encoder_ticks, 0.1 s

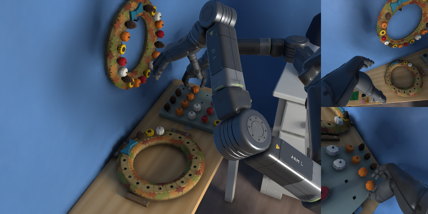R joints 51 76 -43 86 86 -53 -11, 527 -487 64, 0 0 -100, 97 26 0, 42, tips 15 18 124, 24 75 125, 6 75 125, -10 40 66, -22 39 59. L joints 138 9 -79 71 88 -102 62, 500 -13 481, 0 0 -100, -100 0 0, 96, tips 15 12 123, 21 -106 124, 4 -106 125, -13 -107 122, -28 -104 102. Torso joints 192. Base. Camera 315 853 1139, 21 -72 -66, -97 -23 -5
2631,2912,1557,3029,3032,1442,1918,42,15,18,124,24,75,125,6,75,125,-10,40,66,-22,39,59,3614,2151,1154,2851,3050,890,2748,96,15,12,123,21,-106,124,4,-106,125,-13,-107,122,-28,-104,102,192,0,0,2048

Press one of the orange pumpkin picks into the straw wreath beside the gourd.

2638,2913,1526,3024,3039,1466,1913,34,15,23,124,24,70,125,6,70,125,-10,40,66,-21,39,59,3615,2151,1154,2850,3050,890,2747,96,15,12,123,21,-106,124,4,-106,125,-13,-107,122,-28,-104,102,192,0,0,2048
